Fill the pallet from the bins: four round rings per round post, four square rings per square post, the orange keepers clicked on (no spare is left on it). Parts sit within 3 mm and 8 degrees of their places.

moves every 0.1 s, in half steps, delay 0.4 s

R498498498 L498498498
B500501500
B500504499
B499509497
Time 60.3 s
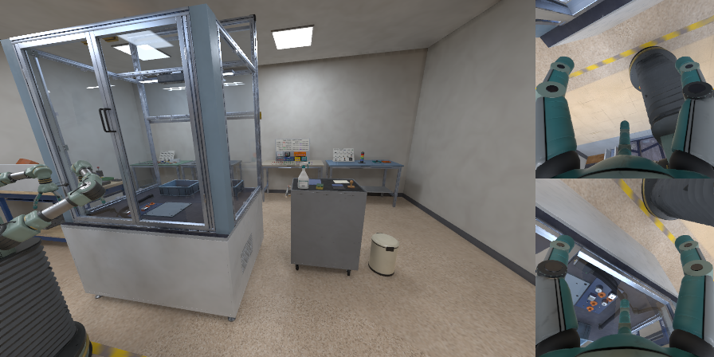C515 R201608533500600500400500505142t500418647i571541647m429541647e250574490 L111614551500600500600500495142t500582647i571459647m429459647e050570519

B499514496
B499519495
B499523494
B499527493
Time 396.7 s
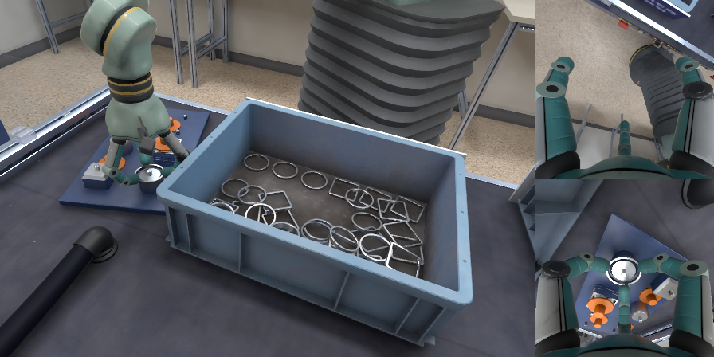C541 R457598364501600498400501510044t500469633i525514633m474514633e464493418 L677514401500600500417500444142t500582647i571459647m429459647e707469463

R500506504t500499500i501500500m499500500
Rt500498502i502501500m498501500
Rt500496505i503502501m497502501
Rt500494507i507504506m493504506
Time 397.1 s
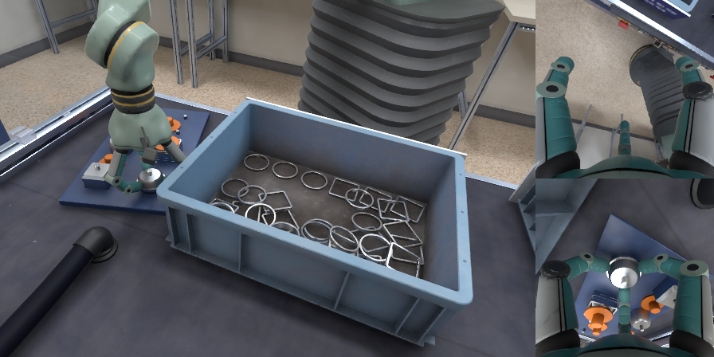C541 R457602364501600498400501510044t500469633i525514633m474514633e464495416 L678514401500600500417500444142t500582647i571459647m429459647e707469463

Rt500497503i506504506m494504506
Rt500498502
Rt500497501
R500498502t500499500
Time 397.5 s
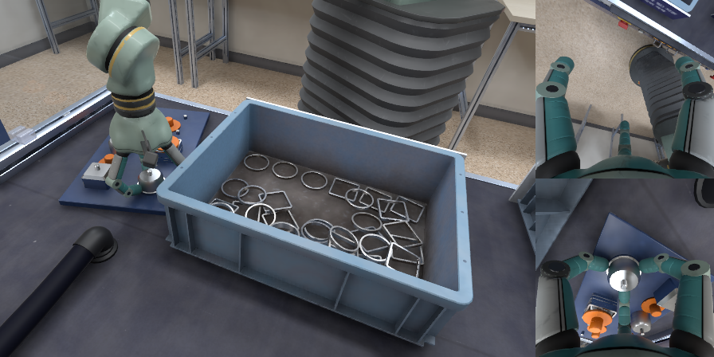C541 R457603364501600498400501510049t500466637i527515633m472515634e464495416 L678514401500600500417500444142t500582647i571459647m429459647e707469463

hold
Rt500500498m499501501
R500494502t500499500
R500474502m499502502e498492510
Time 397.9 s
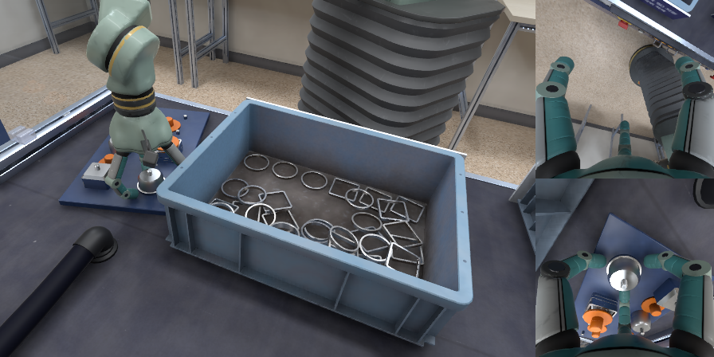C541 R457603364501600498400501510058t500463639i532519639m468518638e464495416 L678514401500600500417500444142t500582647i571459647m429459647e707469463

R500448502e495482522
R502412504500500500500m501500500
R504386504502500500500t500503498i496498495m504497495
R510370504502496500500t500506494i496497494m504497494
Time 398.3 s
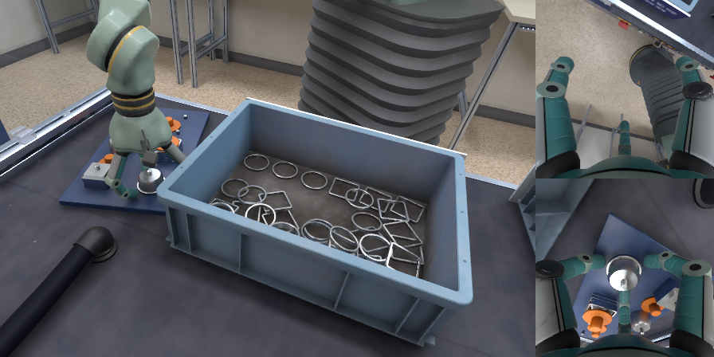C541 R457602364501600498400501510060t500462639i532519639m467519639e464495417 L677514400500600500417500444142t500582647i571459647m429459647e707469463

R522372503502494500500i496498495m504497494
R550392500500492500500
R580416498500492500500
R606448499500492500500t500501502i498498499m502499499e512472498
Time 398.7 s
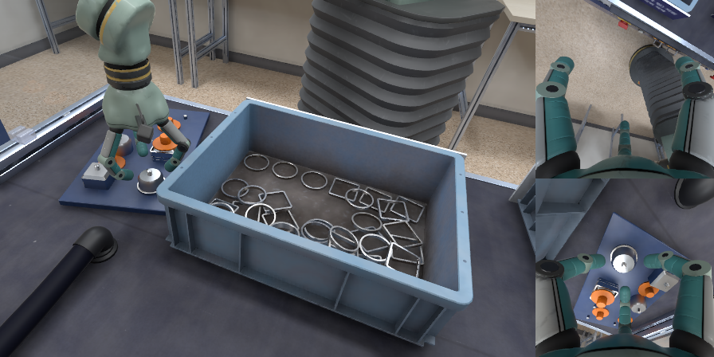C541 R457586364500600498400500510055t500464638i530518636m469518637e464485423 L677514401500600500417500444142t500582647i571459647m429459647e707469463

R620474500500492500500t500503502i492495496m508496496
R628492500500492500500t500499500i501500500m500500499
R628496500500492500500t500499499i502502501m498501501
R628498500500492500500t500499498i504503502
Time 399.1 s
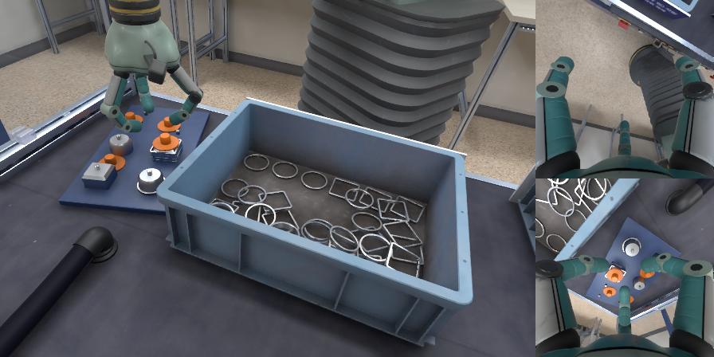C541 R470566363500600499400500504048t500468634i527516633m472516633e467475427 L678514401500600500417500444142t500582647i571459647m429459647e707469463

R628498500500492498500
R630498500500492498500t500500499e510534436
R628496500500494498500
R628496498500494500500
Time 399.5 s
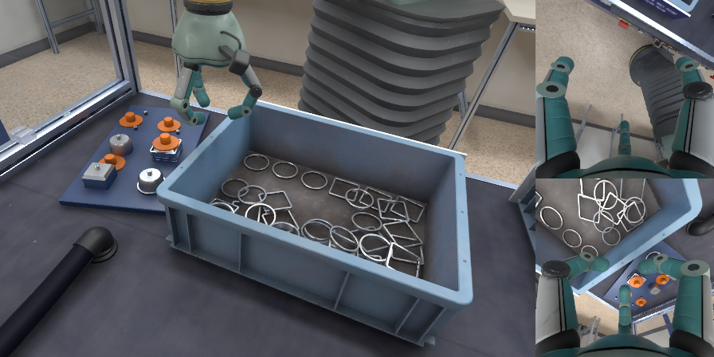C541 R491566362499600499400499499046t500468634i527515632m474515632e469474421 L678514401500600500417500444142t500582647i571459647m429459647e707469463

R624498500500492500500
R610500499500492500500
R590500501500494498500e520606427
R576500500500496498500e520644433
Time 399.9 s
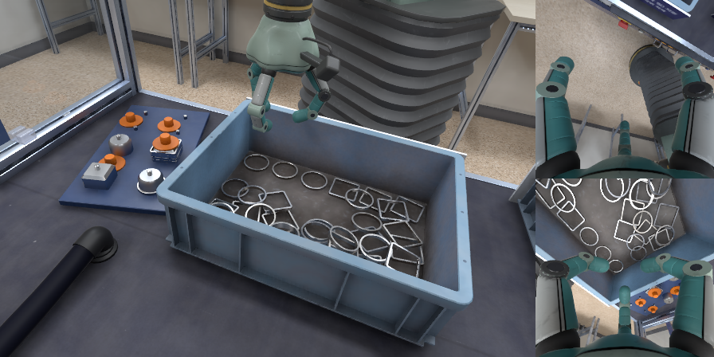C541 R515565362499600499400499495048t500468633i527516633m473516633e471481409 L678514401500600500417500444142t500582647i571459647m429459647e707468463

R574514502498494498500e536688431
R580538502498494500500e558696430
R572568502500492500500e564660446
R548596501500492502500e545606473
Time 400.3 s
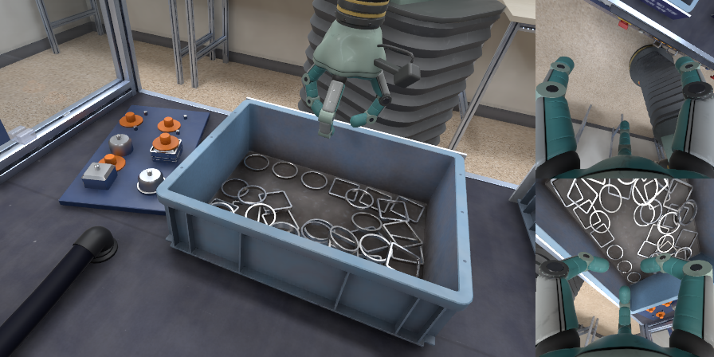C541 R536566361499600499401499490048t500468633i527516633m473516633e475499395 L678514400500600500417500444142t500582647i571459647m429459647e707469463

R520604503500494502500e516566500
R504594506e506546510
R498564506e502532510
R498532504
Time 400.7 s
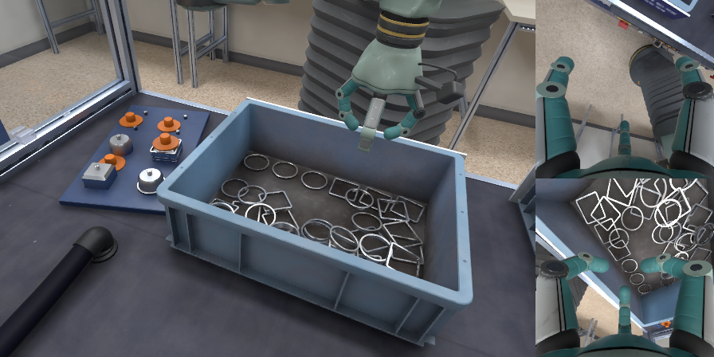C541 R548575360500600499401500486048t500468633i527516633m473516633e484529385 L677514400500600500417500444142t500582647i571459647m429459647e707468463

hold
hold
hold
R500496502500498500500
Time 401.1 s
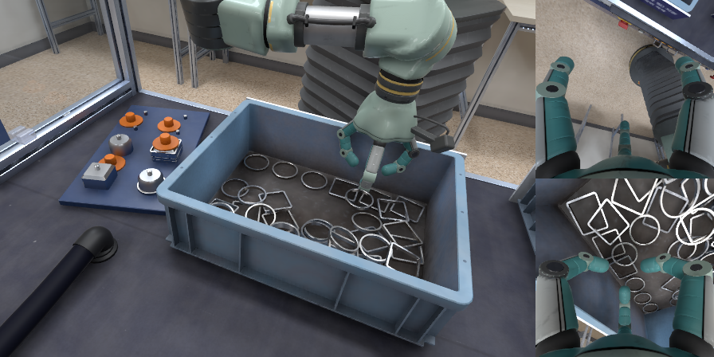C541 R550591361499600499401499484048t500468633i527516633m473516633e485535387 L677513401500600500417500444142t500582647i571459647m429459647e707468463

hold
hold
hold
hold
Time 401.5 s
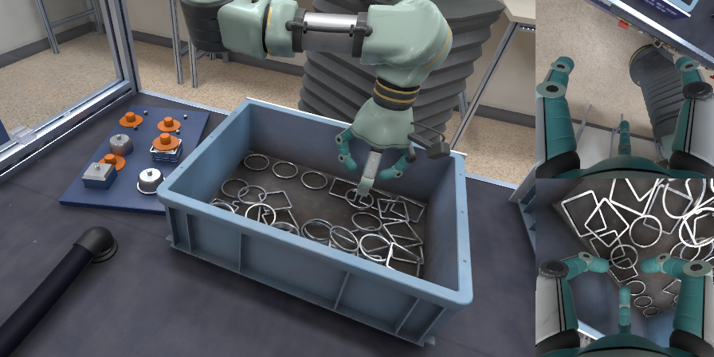C541 R550592360499600499401499484048t500468633i527516633m473516633e485535387 L678514401500600500417500444142t500582647i571459647m429459647e707468463

R500516504
R500536504
R500546504
R500540502
R498530502
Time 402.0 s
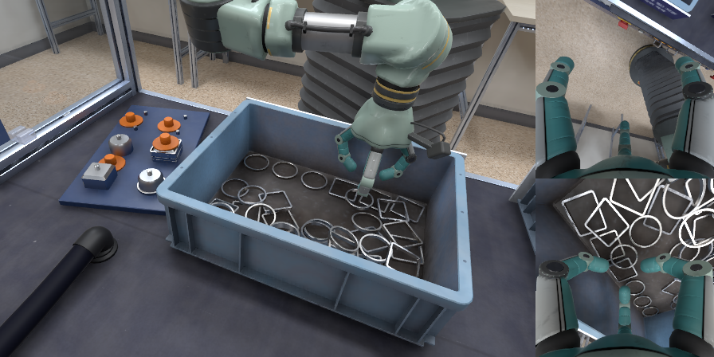C541 R550592360499600499401499483048t500468633i527516633m473516633e485536387 L678514401500600500417500444142t500582647i571459647m429459647e707468463

R500522502
R500516504
R500510502
R500504502
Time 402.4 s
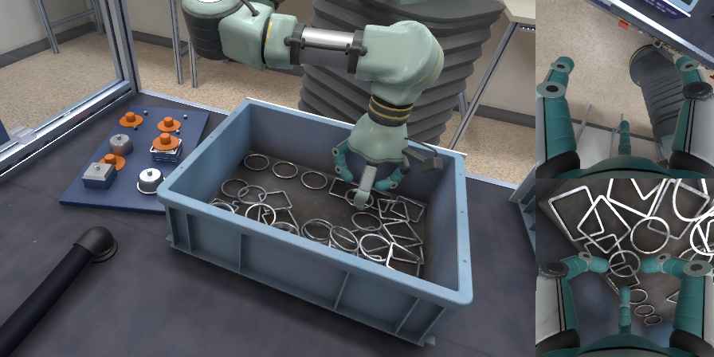C541 R550600360499600499401499483048t500468633i527516633m473516633e485539388 L678514401500600500417500444142t500582647i571459647m429459647e707468463

R500502502t500504500i496498500m503498500
Ri496497500m504498500
Rt500499501i496497500m499500500
Rt500502499i496497497m505497497
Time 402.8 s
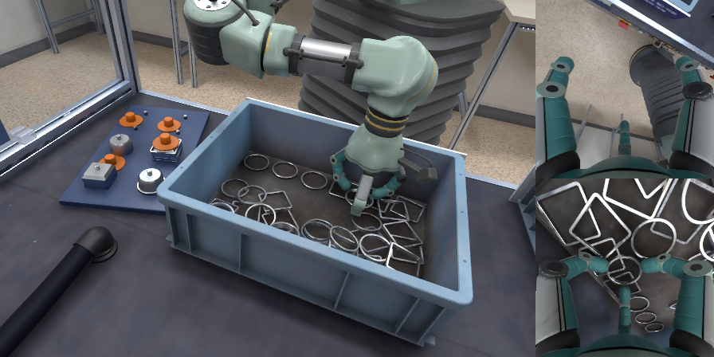C541 R550603360499600499401499483048t500468632i527516633m473516633e485541389 L678514401500600500417500444142t500582647i571459647m429459647e707468463

Ri495497497
Ri496497497
hold
R500498504
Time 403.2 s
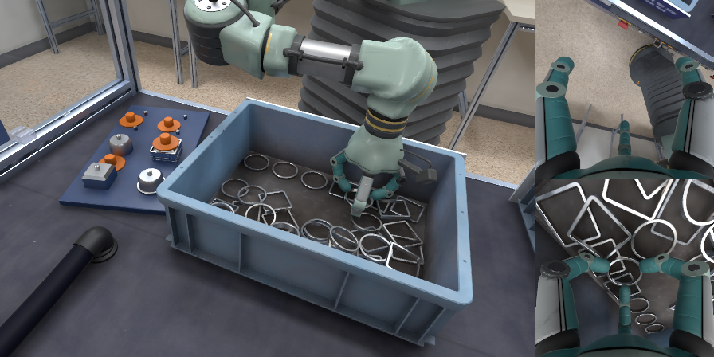C541 R550603360499600499401499483045t500469633i525515633m473515633e485541389 L678514401500600500417500444142t500582647i571459647m429459647e707468463

R500496504i497498499
R500492504
R500490504
R500486502t500504499i495498498m505497499
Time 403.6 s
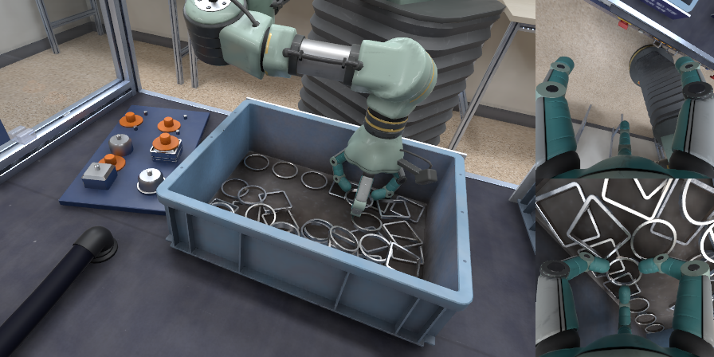C541 R550603360499600499401499483044t500469632i525515632m474515632e485541389 L678514401500600500417500444142t500582647i571459647m429459647e707468463

R498480502i494497497m505496498
R490458504t500505498i493497497m506495498
R476440503498502500500t500506498m507495497e480456503
R456436505500508500500t500506497i492496496m508495496e462426513
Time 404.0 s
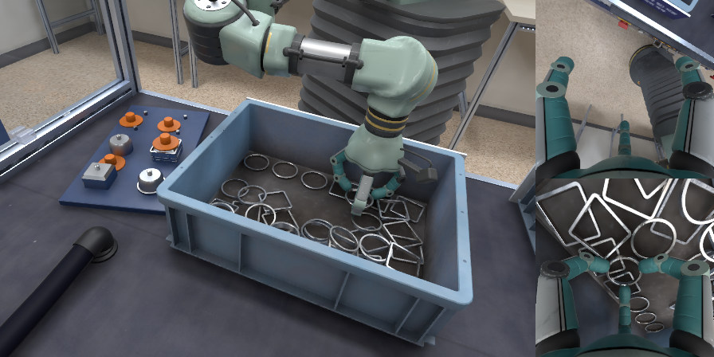C541 R550602360499600499401499483044t500469633i525514632m474515632e485540388 L678514400500600500417500444142t500582647i571459647m429459647e707468463

R438446504500512500500t500507497i491495496m509494496e455380517
R430454506502514500500i491495495m509494495e464322513 Le498502496
R422454506500514500500t500508497i490494495m510493495e483288517
R414450505502516498500t500509496i489494494m511493494
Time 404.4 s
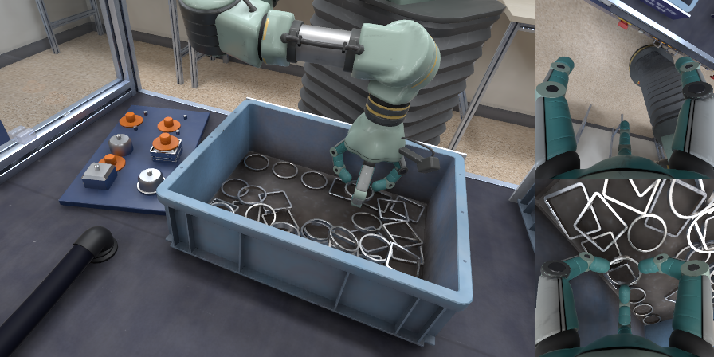C541 R547595360499600498401499484044t500469633i525515632m474515633e481532389 L678514400500600500417500444142t500582647i571459647m429459647e707468463

R400446505500520498500
R390444505500522498500t500510495i488493493m512492493
R392448507500520498500
R408456505500516500500t500511494i486492492m514491492
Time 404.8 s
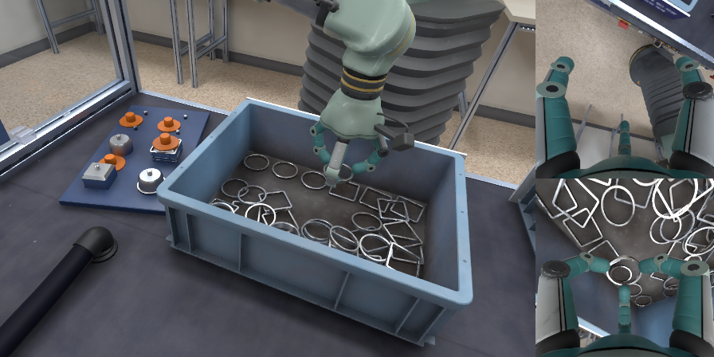C541 R533587361499600499400499492044t500469633i525514632m474515633e477496393 L677513401500600500417500444142t500582647i571459647m429459647e707469463

R436468506502512500500
R468482503t500512494i485492492m515490491
Rt500513494i484491491
Rt500513493m516489490
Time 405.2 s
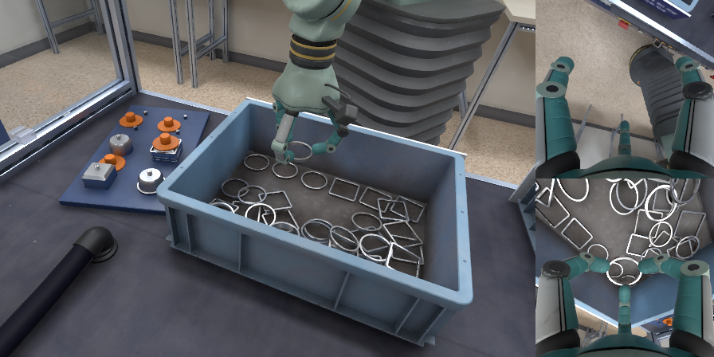C541 R512576362500600499400500507044t500469633i525514632m474515633e475475406 L677513401500600500417500444142t500582647i571459647m429459647e707469463

Rt500514493i483490490m517488489
hold
Rt500515492i481490489m518488488
hold
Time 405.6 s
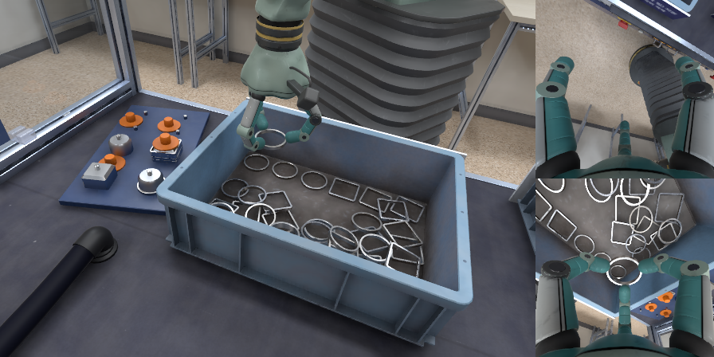C541 R508574362500600500400500510044t500469633i525514632m474515633e475473409 L678514400500600500417500444142t500582647i571459647m429459647e707469463

hold
R482488503
R460478505
R428468506498504500500
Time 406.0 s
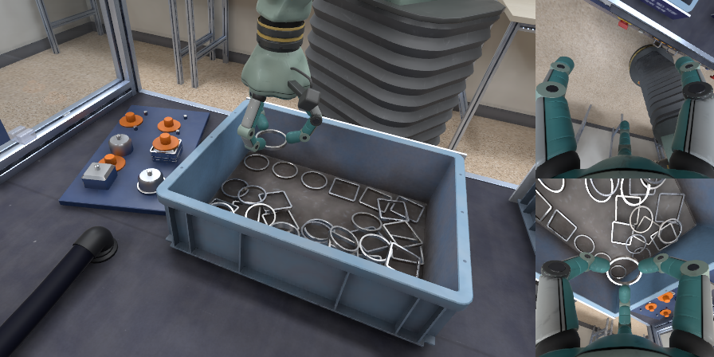C541 R508574362500600500400500510044t500469633i525514632m474515633e475473408 L677514401500600500417500444142t500582647i571459647m429459647e707469463

R406466507
R390474507500506500500
R386484506
R384496504502506502500
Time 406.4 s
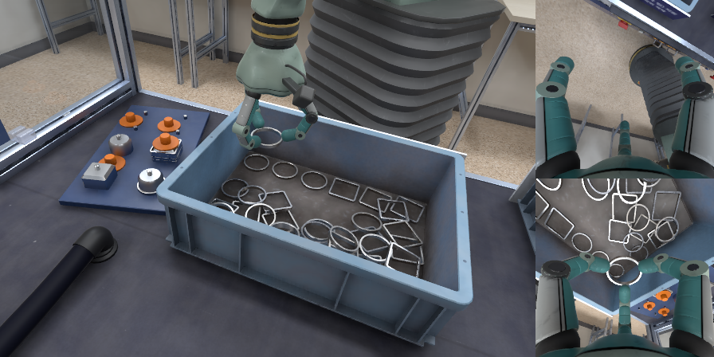C541 R503572362500600500400500510044t500469633i525514632m474515633e475470413 L678514400500600500417500444142t500582647i571459647m429459647e707469463

R386508504500506502500
R392528507500506502500
R404548507500504502500
R422572506500504502500t500516491m518487488
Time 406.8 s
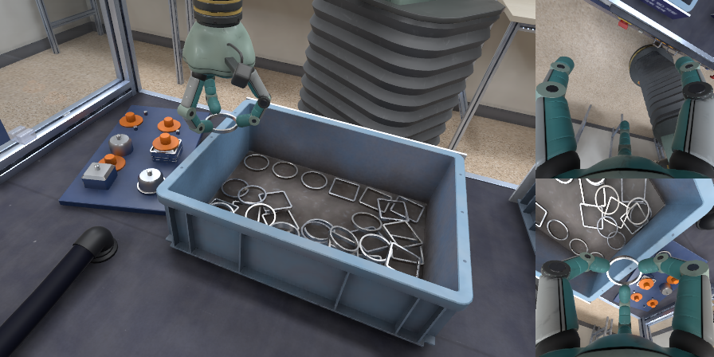C541 R480568363500600500401500513044t500469633i525514632m474515633e472469420 L677513401500600500417500444142t500582647i571459647m429459647e707469463

R442586504500504502500
R466582503
R482564503
R494534504
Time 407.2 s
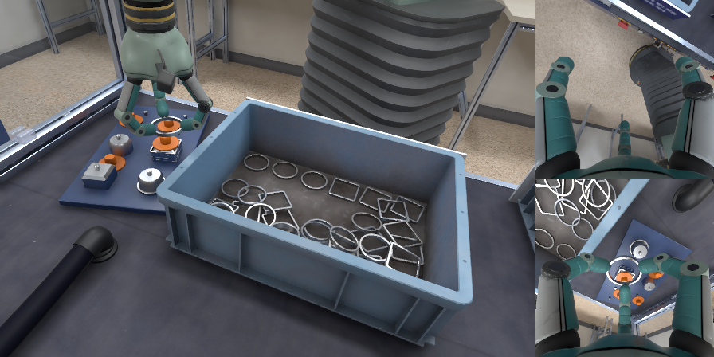C541 R462577363500600501401500517044t500469633i525514632m474515633e469476420 L678514401500600500417500444142t500582647i571459647m429459647e707469463

R500512504
hold
hold
hold
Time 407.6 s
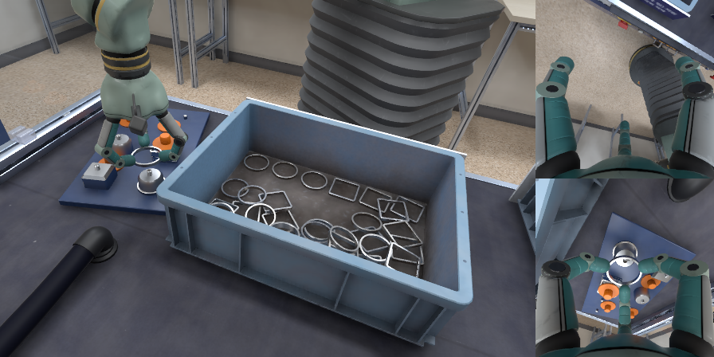C541 R457590364500600501402500518044t500469633i525514632m474515633e467484415 L677514400500600500417500444142t500582647i571459647m429459647e707469463

hold
hold
hold
hold
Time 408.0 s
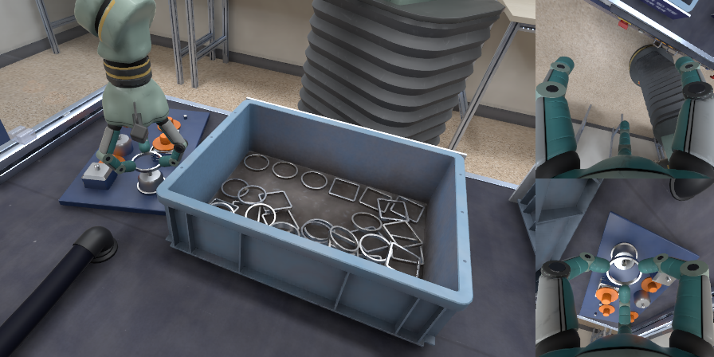C541 R457591364499600501402499518044t500469633i525514632m474515633e467485415 L678514401500600500417500444142t500582647i571459647m429459647e707469463

R502510502
R502522502
R502530502
R500524502m517486489
R500520502
